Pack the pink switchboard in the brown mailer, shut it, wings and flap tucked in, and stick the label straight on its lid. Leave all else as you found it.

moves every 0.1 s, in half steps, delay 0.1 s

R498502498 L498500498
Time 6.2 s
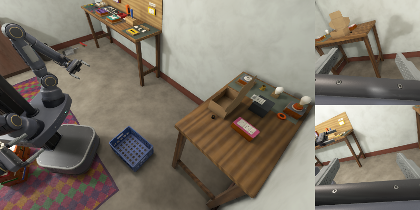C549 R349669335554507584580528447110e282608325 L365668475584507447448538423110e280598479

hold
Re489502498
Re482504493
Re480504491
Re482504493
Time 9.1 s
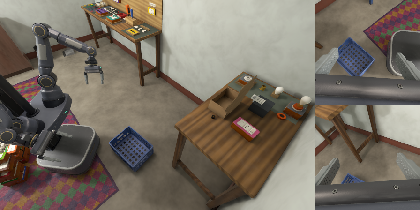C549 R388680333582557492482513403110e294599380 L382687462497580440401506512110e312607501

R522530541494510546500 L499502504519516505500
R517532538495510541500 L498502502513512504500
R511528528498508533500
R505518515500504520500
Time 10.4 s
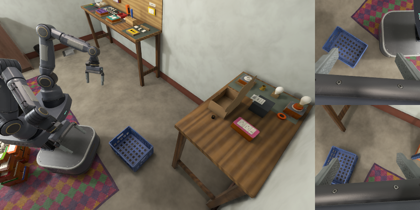C549 R394687343555582484472500404110e310611404 L382687463488586451403500523110e315607500

L497500496
hold
R498500498 L497498496
R498492498e510502512 L498490498e517498503
R498480498e510490512 L498480498e517486503
R497468496e510474510 L498468498e517472505
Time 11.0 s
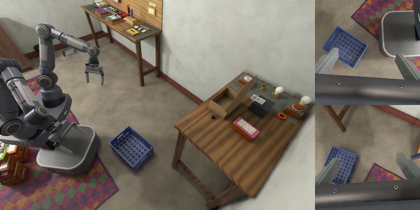C549 R394686343555582484472500404110e310610404 L382686463488586451403500523110e315605500

R497458496e508466511 L498458498e517464505
R497450496e506464511 L498448498e515460503
R498448498e506466513 L498446498e513462502
R498452498e506468513 L498452498e515464503
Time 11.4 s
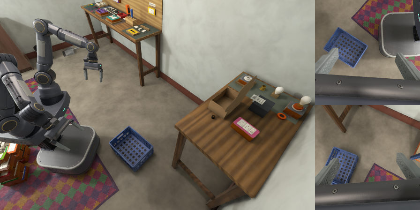C549 R394676342555582484472500404110e309601404 L382676463489586451403500523110e314596500

R498458498e508468511 L497458496e517464505
R498458498e508466511 L497458496e517464505
R496460499e510466510 L497460496e517464505
R495460497e510466510 L498460498e517464505
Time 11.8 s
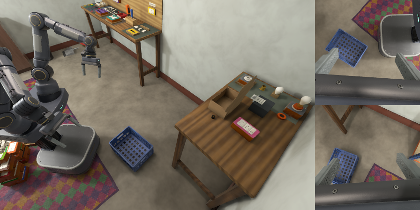C549 R394667343555582484472500404110e309592404 L383667463489586451403500523110e314587500

R497456496e510464510 L498456498e517462505
R497458496e510466510 L496456499e517464503
R498458498e510468510 L496458499e517464503
R498458498e510468510 L497458496e517464505
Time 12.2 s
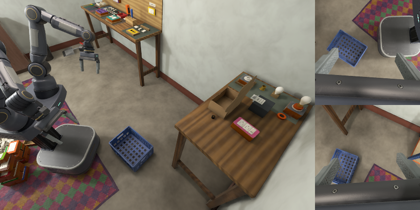C549 R394658342555582484472500404110e309583404 L382658463489586451403500523110e314578500

R498460498e510468510 L497460496e519464505
R498460498e510466510 L498458498e519464505
R497458496e510466510 L498456498e517464505
R495460497e510468512 L498458498e517466505
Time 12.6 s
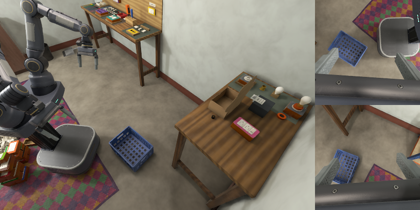C549 R394649343555582484472500404110e309574404 L383649463489586451403500523110e314569500

R497460496e510468512 L497460496e519464505
R498466498e512468510 L495466497e521466504
R498476498e514472510 L497476496e523472506
R495490497e512488510 L498488498e521488506
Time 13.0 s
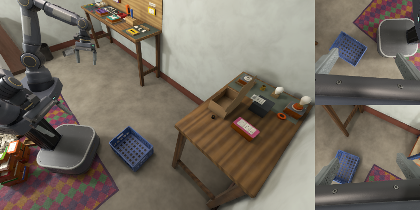C549 R394641343555582484472500404110e310565404 L382641463489586451403500523110e314561500

Re510504512
hold
hold
hold
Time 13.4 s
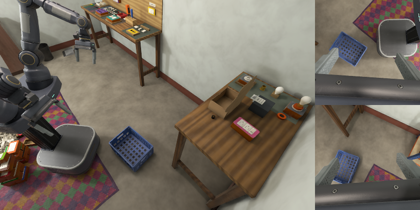C549 R394640342555582484472500404110e310564404 L383640463489586451403500523110e315560500

hold
R500498498
R502492498499500496500
R508482499499498492500e496500503
R513468502498496486500e485490495
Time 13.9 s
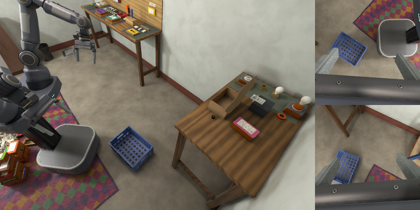C549 R394639343556581484472500404110e309564403 L383640463489586451403500523110e315560500

R519454503496494480500e477486488
R522444500495492474500e472482483
R524432500495492470500e465478474
R524422498496494468500e459476467
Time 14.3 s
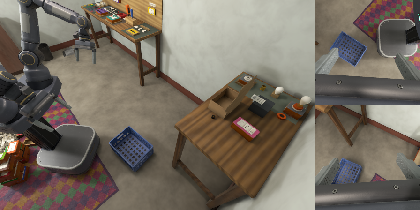C549 R399629343568572484477501403110e300558397 L383640463489586451403500523110e315560500

R522416496496496466500e456476457
R519412491496498464500e454476447
R514410485498500464500e454478437
R508412478498504466500e455482429
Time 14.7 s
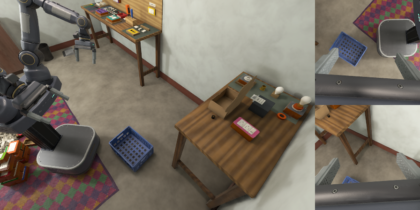C549 R404612342583553484480503402110e288552384 L383640463488586451403500523110e315560500

R503418473500508467500
R496428468503510471500
R489446461504512477500
R487468460505514485500e484504422
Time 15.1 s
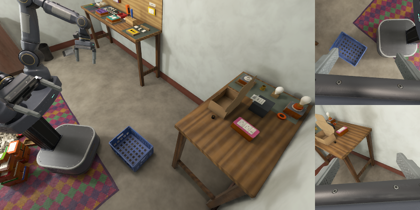C549 R405596337591535480475508403110e277550363 L383640463488586451403500523110e315560500

R485490462507514493500e495508416
R485510464508514499500e504514408
R486528470509514504500e511522394
R486546476508512513500e521534382
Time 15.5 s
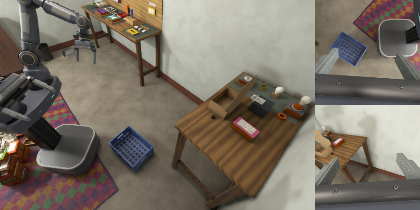C549 R405595330590532472466514407110e275552348 L383640463489586451403500523110e315560500

R485564486510508521500e530546364
R485576497509502527500e546570337
R486586511510498531500e565582340
R487588521508496533500e576582372
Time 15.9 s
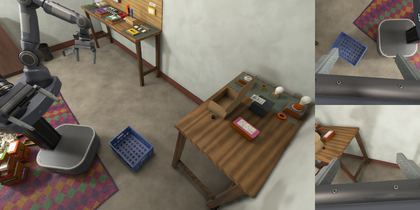C549 R404608329583548470460514410110e281562323 L383640463489586451403500523110e315560500

R486586535504492534500e584572412
R485582539502490534500e584564436
R480576538502488532500e581558453
R478570536501488530500e575552466
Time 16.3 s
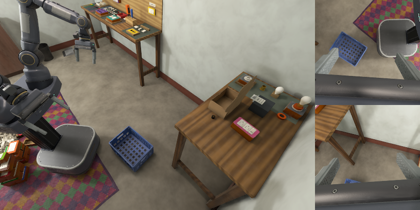C549 R402625336570567477462508408110e293574309 L383640463489586451403500523110e315560500

R477560533501488526500e569546477
R479550530500490524500e564540484
R482538524499490518500e557534490
R487526517500492512500e548526493
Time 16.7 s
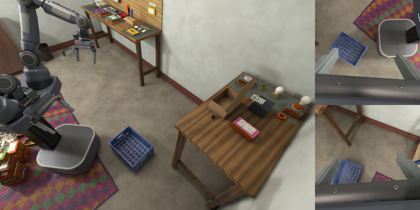C549 R399637343559579482469501405110e301581305 L383640463489586451403500523110e314560500

R490518510501496508500e538518499
R492508501501498504500e529510503 L495502497
hold
hold
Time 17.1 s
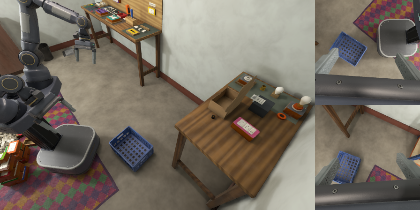C549 R398640346555582484472500404110e303583304 L382640463488586451403500523110e314560500

hold
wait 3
R495500495
hold
hold
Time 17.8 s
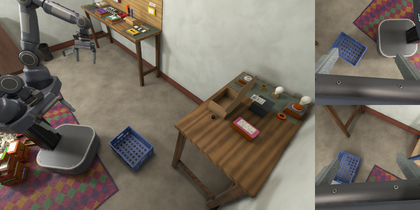C549 R398640345555582484472500404110e303583304 L382640463489586451403500523110e315560500

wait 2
B500503498
B501508496
B502515494
B504520492
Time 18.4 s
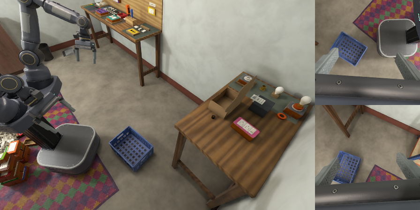C549 R397640347555582483471500404110e302583306 L383640464488587451403500524110e316560503

B504526489
B505530486
B506536483
B507541481
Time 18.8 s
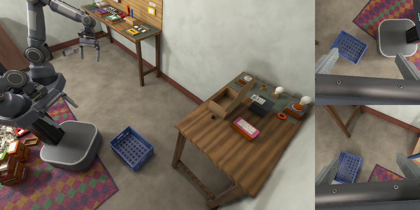C549 R398640354554582481468500405110e302583317 L388640472486586452404500528110e323560513

B507545480
B508549478
B509553476
B510558474
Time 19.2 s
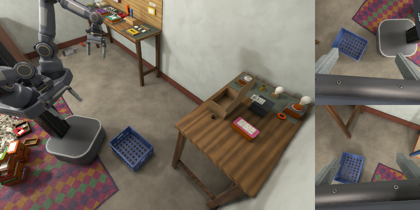C549 R399640366553582478462500408110e301583335 L397640484483586453406500534110e334560529

B511561473
B512566470
B511568470
B512570469
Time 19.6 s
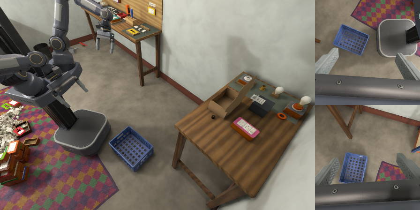C549 R402639382551582473454500411110e302584358 L410640500480586454409501541110e352560548

B513572468
B514575465
B514576465
B513578465
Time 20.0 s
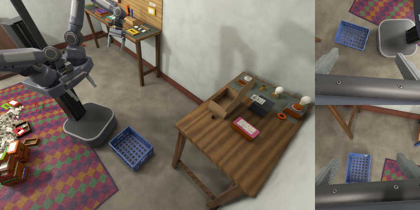C549 R408640397548582469446500416110e305583384 L427640514475587457413500550110e372560569

B513579465
B513578465
B513576466
B514577465
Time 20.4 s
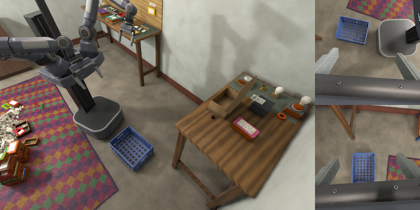C549 R412640414545582464438501422110e312583412 L443639529472587459419501558110e397560590

B514576466
B514574467
B513572467
B513571468
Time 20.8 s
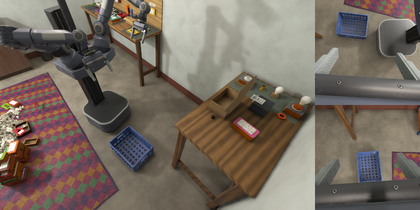C549 R423640431541582460430500428110e322583438 L464640542467586462425500566110e424561606

R498500500 B512568469
B512566470
B510562472
B510559474
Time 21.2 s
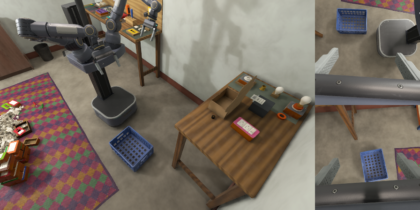C549 R432640444538582457425500434110e332583460 L482641551464586465431500572110e448561619

B509554476
B509550477
B508547478
B507541481
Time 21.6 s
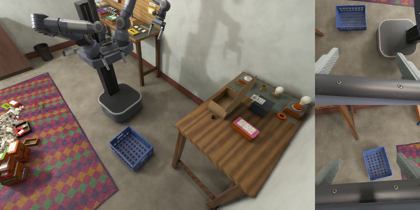C549 R439640454535582454420500440110e341583476 L497641557462586468436500577110e467561627

B506537484
B505532486
B504527488
B503522490
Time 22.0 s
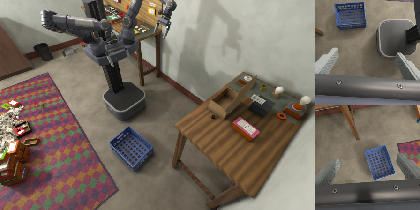C549 R444640460533582453418500443110e347583486 L506641561460586469439500579110e479561632

B502516493
B501510495
hold
hold
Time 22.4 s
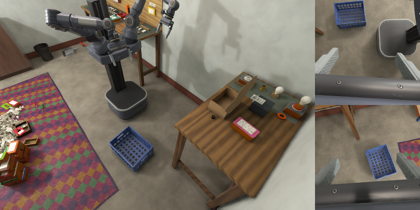C549 R446640462532582452417500444110e349583490 L510641562460586470440500580110e484561633

hold
B501501500
B505502500
B512503500
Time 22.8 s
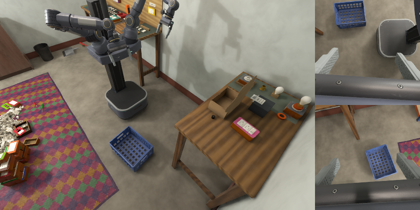C549 R446640462532582452417500444110e350583490 L510640562460587470440500580110e484561633

B520504501
B527506502
B534508502
B540509502
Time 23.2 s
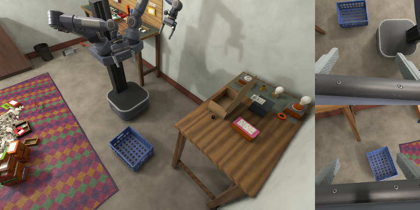C549 R455640456532582453417500444110e359584484 L519640556460587470440500580110e493561628

B546510503
B550511503
B555513503
B561514503
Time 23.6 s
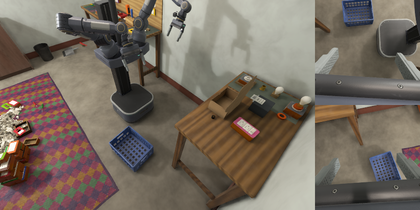C549 R474640445533582453418500443110e377584472 L536640546460587469439500579110e510561617

B564514504
B569515504
B570516504
B574517504
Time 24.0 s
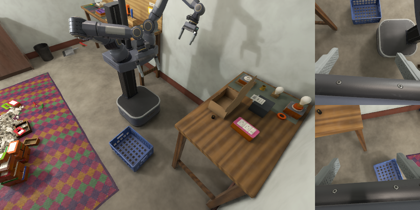C549 R499640430533582453418500442110e402584456 L560640532461587469438500579110e533561602

B574517504
B576517505
B576518505
B574517504
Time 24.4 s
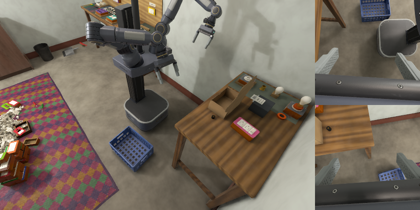C549 R528640414534582454419500441110e430584439 L588641516461586469437500578110e559561587

B575517504
B572516504
B568516504
B566515504
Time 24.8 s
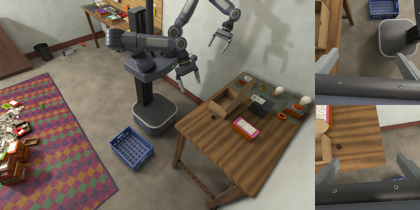C549 R555640399534582454420500440110e457583423 L614640502461587468436500577110e585561572

B561514504
B557513503
B554512503
B547510502
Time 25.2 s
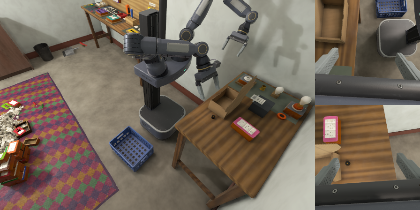C549 R578640387535582454420500440110e480583410 L636640490462586468436500577110e606561561

B541509502
B534508502
B528506502
B522505501
